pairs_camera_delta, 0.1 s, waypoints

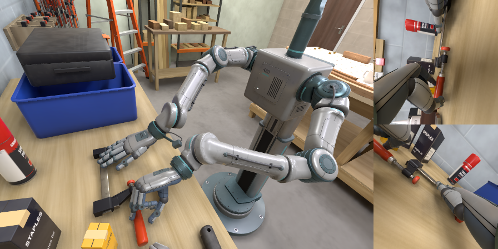R -182 138 597, -28 81 52, -87 1 -50, 26, tips 55 104 75, 27 141 91, 3 149 97, -18 142 92, -40 120 81. L -107 224 429, -24 97 -8, 95 25 20, 13, tips 14 -27 122, 15 -73 123, 6 -36 87, -9 -32 78, -18 -32 70. Camera 470, 9 -78 -61

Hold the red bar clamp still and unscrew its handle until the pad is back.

R: position x=+1 y=+3 z=+4 rotation rx=+0.4 ry=+1.2 rz=-1.0 grip=-4 thumb thumb_x=+0 thumb_y=+0 thumb_z=+0 index index_x=+0 index_y=+0 index_z=+0 middle middle_x=+1 middle_y=-7 middle_z=+7 ring ring_x=+0 ring_y=+0 ring_z=+0 little little_x=+1 little_y=+0 little_z=+0 | L: position x=-2 y=+1 z=+1 rotation rx=-1.9 ry=-2.5 rz=+3.2 grip=-13 thumb thumb_x=+4 thumb_y=-31 thumb_z=-13 index index_x=+6 index_y=+35 index_z=-10 middle middle_x=+0 middle_y=+2 middle_z=-4 ring ring_x=+0 ring_y=+1 ring_z=-4 little little_x=+1 little_y=+0 little_z=-3
